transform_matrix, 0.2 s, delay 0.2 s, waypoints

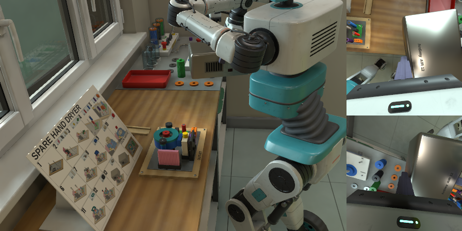R 509 -167 209, -7 6 -100, -74 67 9, 0. L 368 -44 206, 26 18 -95, 72 -69 7, 0. Base. Camera -516 1074 764, 64 -59 -50, -71 -70 -8
right matrix: -0.672 -0.738 -0.068 0.509 -0.741 0.670 0.056 -0.167 0.004 0.088 -0.996 0.209; gripper: 0.000
left matrix: 0.640 0.724 0.256 0.368 0.705 -0.686 0.179 -0.044 0.305 0.065 -0.950 0.206; gripper: 0.000
base: 0.000 0.000 0.000

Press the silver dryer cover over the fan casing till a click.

right matrix: -0.561 -0.823 -0.088 0.504 -0.828 0.558 0.062 -0.170 -0.002 0.108 -0.994 0.211
left matrix: 0.534 0.806 0.254 0.356 0.788 -0.584 0.196 -0.074 0.306 0.096 -0.947 0.210
